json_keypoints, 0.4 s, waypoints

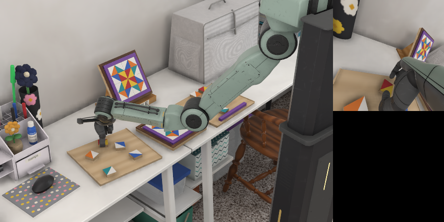R 663 316 31, 0 -1 -100, 86 -51 0, 26, tips 23 25 129, 22 88 130, 8 53 89, -13 48 80. Base. Camera -896 1241 1283, 66 -54 -53, -63 -78 1
{"arm": {"points": [663.0, 316.4, 151.5, 643.3, 327.4, 31.4, 683.1, 304.0, 31.6], "thumb": [22.6, 24.9, 128.9], "index": [22.1, 87.8, 130.2], "middle": [8.3, 52.5, 89.2], "ring": [-13.3, 48.1, 79.5]}, "base": [0.0, 0.0, 0.000]}

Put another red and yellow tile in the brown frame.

{"arm": {"points": [662.6, 315.7, 135.1, 642.9, 326.9, 15.0, 682.8, 303.4, 15.2], "thumb": [22.6, 24.4, 128.9], "index": [21.8, 87.9, 130.1], "middle": [8.3, 52.5, 88.9], "ring": [-13.3, 48.1, 79.7]}, "base": [-0.2, 0.0, 0.000]}
